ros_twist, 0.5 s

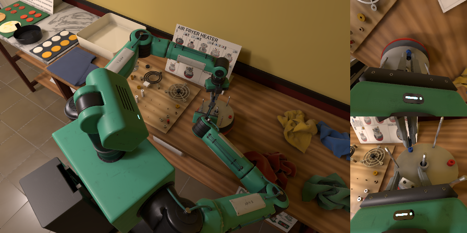R 571 65 972, 69 43 -58, 53 -85 0, 52. L 660 103 994, 0 0 -100, 83 -56 0, 12. Base. Camera -10 -323 1887, 40 43 -81, 74 -67 1

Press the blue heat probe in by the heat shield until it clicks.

right_twist: {linear: {x: -0.001, y: 0.000, z: 0.000}, angular: {x: 0.00, y: 0.00, z: 0.00}}
right_gripper: {position: 0.052}
left_twist: {linear: {x: -0.003, y: -0.002, z: -0.038}, angular: {x: 0.00, y: 0.02, z: 0.00}}
left_gripper: {position: 0.000}
cmd_vel: {linear: {x: 0.000, y: 0.000}, angular: {z: 0.000}}
